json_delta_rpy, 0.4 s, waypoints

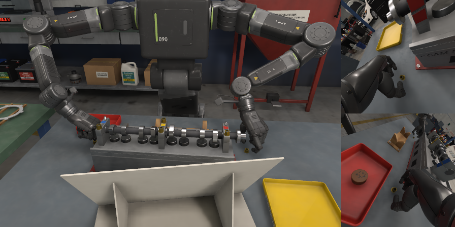R 351 -284 20, 0 0 -100, -1 100 0, 23, tips 16 20 106, 16 74 108, 6 43 74, -10 40 66, -21 39 60. L 343 301 20, 0 0 -100, -86 -51 0, 24, tips 16 -20 107, 17 -74 108, 6 -43 74, -10 -41 66, -21 -39 60. Base. Camera 1079 128 582, -86 -13 -50, -13 99 -2

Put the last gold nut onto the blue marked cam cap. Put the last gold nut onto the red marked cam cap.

{"right": {"position": {"x": -0.7, "y": 1.9, "z": -10.0}, "grip": 0.17, "thumb": {"thumb_x": 1.0, "thumb_y": 4.0, "thumb_z": 0.0}, "index": {"index_x": 1.1, "index_y": -5.9, "index_z": 0.0}, "middle": {"middle_x": 0.0, "middle_y": 0.3, "middle_z": -0.6}, "ring": {"ring_x": 0.0, "ring_y": -0.1, "ring_z": 0.0}, "little": {"little_x": 0.2, "little_y": 0.0, "little_z": 0.0}}, "left": {"position": {"x": -1.9, "y": -1.5, "z": -11.2}, "grip": 0.17, "thumb": {"thumb_x": 1.0, "thumb_y": -5.0, "thumb_z": 0.0}, "index": {"index_x": 1.1, "index_y": 6.1, "index_z": 0.0}, "middle": {"middle_x": -0.3, "middle_y": 0.0, "middle_z": -0.3}, "ring": {"ring_x": 0.0, "ring_y": -0.1, "ring_z": -0.5}, "little": {"little_x": -0.2, "little_y": -0.4, "little_z": -0.4}}, "base": {"forward": 0.1, "left": 0.0, "turn_left": 0.0}}
